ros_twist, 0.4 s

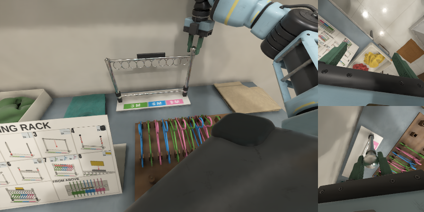R 554 -529 296, 0 0 -100, -98 -19 0, 32. L 314 443 461, 0 0 -100, 0 100 0, 110. Base. Head -37 47. Camera 189 -48 536, 54 -41 -73, -61 -80 0

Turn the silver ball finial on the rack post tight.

right_twist: {linear: {x: 0.000, y: 0.000, z: 0.000}, angular: {x: 0.00, y: 0.00, z: -1.00}}
right_gripper: {position: 0.029}
left_twist: {linear: {x: 0.000, y: 0.000, z: 0.000}, angular: {x: 0.00, y: 0.00, z: 0.00}}
left_gripper: {position: 0.110}
cmd_vel: {linear: {x: 0.000, y: 0.000}, angular: {z: 0.000}}
head: {pan: 0.00, tilt: 0.00}
